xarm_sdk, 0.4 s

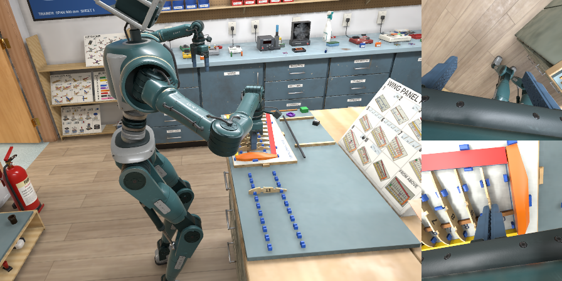R 399 -222 55, 0 -1 -100, -17 -98 1, 2. L 332 445 193, 0 1 -100, 40 -92 -1, 110. Base. Camera 60 -1142 637, 16 86 -49, 97 -22 -6
right.set_servo_cartesian([398.6, -222.2, 55.0, 179.2, -0.1, -10.1])
right.set_gripper_position(14)
left.set_servo_cartesian([332.5, 445.4, 193.0, -179.6, -0.2, 23.4])
left.set_gripper_position(850)
base.move(0.0, 0.0, 0.0)

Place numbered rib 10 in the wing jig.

right.set_servo_cartesian([398.7, -222.2, 50.5, 179.2, -0.1, -10.0])
right.set_gripper_position(0)
left.set_servo_cartesian([332.5, 445.3, 193.1, -179.6, -0.2, 23.4])
base.move(0.0, -0.1, 0.0)
